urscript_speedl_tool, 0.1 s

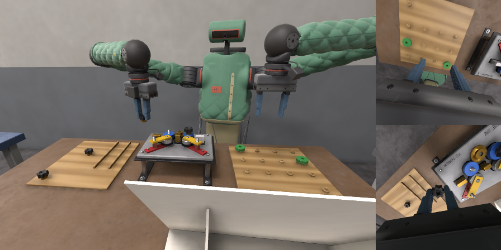R -164 215 614, 0 100 1, 86 0 -50, 27. L 261 186 546, 0 100 0, -100 0 9, 60. Camera 376, 0 38 92, 100 1 0

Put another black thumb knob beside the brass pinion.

speedl(in_tool([-0.002, 0.240, -0.005, 0.02, -0.03, -1.68]), a=5) # right
rq_move(255) # right
speedl(in_tool([0.000, -0.007, 0.001, 0.00, 0.00, 0.00]), a=5) # left
rq_move(117) # left
